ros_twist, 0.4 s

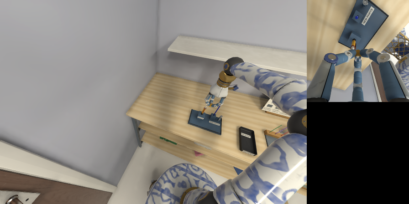R 560 47 187, 0 0 -100, -100 -2 0, 10, tips 0 -13 147, 12 7 147, -11 6 146. Base. Camera 12 184 695, 61 28 -74, 41 -91 0

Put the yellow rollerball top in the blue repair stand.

twist: {linear: {x: -0.069, y: -0.116, z: -0.084}, angular: {x: -0.01, y: 0.00, z: -1.85}}
gripper: {position: 0.000}
thumb: {thumb_x: 0.000, thumb_y: -0.002, thumb_z: 0.003}
index: {index_x: 0.002, index_y: 0.002, index_z: 0.002}
middle: {middle_x: -0.004, middle_y: 0.001, middle_z: 0.003}
cmd_vel: {linear: {x: 0.000, y: 0.000}, angular: {z: 0.000}}
